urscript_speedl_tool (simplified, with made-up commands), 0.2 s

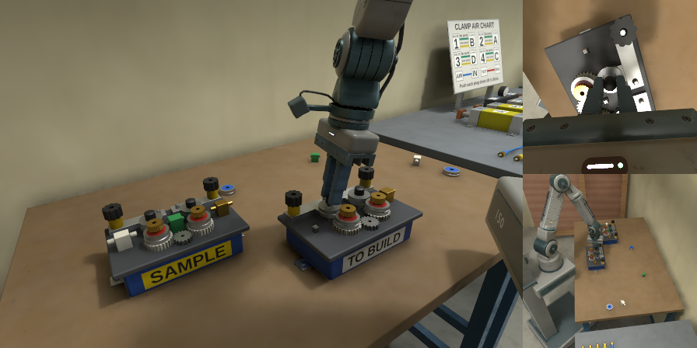R 110 252 448, -17 99 -5, -26 0 96, 17. Base. Camera 359, -2 42 91, 100 5 0

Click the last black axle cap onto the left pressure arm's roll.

speedl(in_tool([-0.006, 0.003, 0.039, 0.00, 0.00, 0.00]), a=5)
rq_move(254)
set_base([0.000, 0.000, 0.00])
